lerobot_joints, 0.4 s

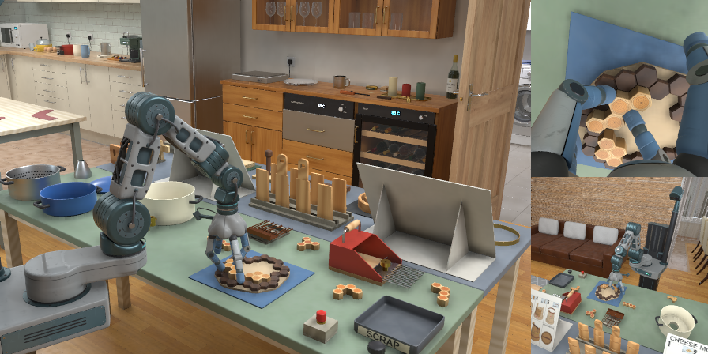R joints 10 -11 12 128 2 40 11, 522 -35 40, -1 -2 -100, 98 -21 0, 21, tips 0 -20 158, 102 0 153, 0 20 158, -103 0 153. Torso joints 499. Base. Camera -206 -1278 765, 54 78 -31, 82 -57 0
{"j1.pos": 10.4, "j2.pos": -11.0, "j3.pos": 12.2, "j4.pos": 128.2, "j5.pos": 1.6, "j6.pos": 40.2, "j7.pos": 11.5, "grip.pos": 13, "thumb_x.pos": 0.0, "thumb_y.pos": -19.5, "thumb_z.pos": 157.8, "index_x.pos": 101.6, "index_y.pos": 0.0, "index_z.pos": 153.4, "middle_x.pos": 0.0, "middle_y.pos": 20.1, "middle_z.pos": 157.7, "ring_x.pos": -102.9, "ring_y.pos": 0.0, "ring_z.pos": 153.2, "t1.pos": 498.5, "forward.pos": 0.0, "left.pos": 0.0, "turn_left.pos": 0.0}

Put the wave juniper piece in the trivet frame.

{"j1.pos": 10.4, "j2.pos": -11.0, "j3.pos": 12.4, "j4.pos": 128.2, "j5.pos": 1.6, "j6.pos": 39.9, "j7.pos": 11.5, "grip.pos": 16, "thumb_x.pos": 0.0, "thumb_y.pos": -23.6, "thumb_z.pos": 157.8, "index_x.pos": 101.7, "index_y.pos": 0.0, "index_z.pos": 153.3, "middle_x.pos": 0.0, "middle_y.pos": 23.7, "middle_z.pos": 157.8, "ring_x.pos": -103.5, "ring_y.pos": 0.0, "ring_z.pos": 153.1, "t1.pos": 498.5, "forward.pos": 0.0, "left.pos": 0.0, "turn_left.pos": 0.0}
